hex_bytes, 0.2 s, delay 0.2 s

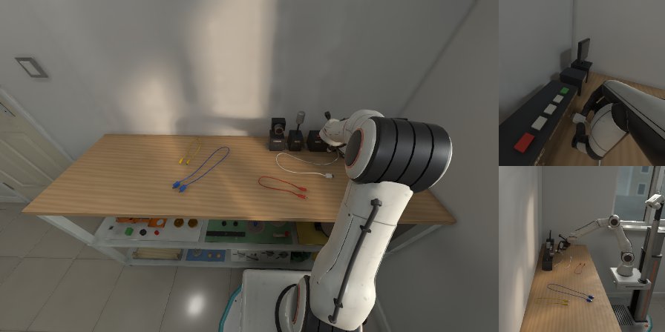R 456 577 679, 2 89 47, 100 -2 0, 5, tips 25 48 154, 25 85 156, 9 65 88, -15 62 79, -32 59 71. Base. Camera 614, 0 71 71, 100 0 0

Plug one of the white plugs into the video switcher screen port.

825801817800800800FFF8068207ED8027F27F48008008007FA7FD812800800800800800800
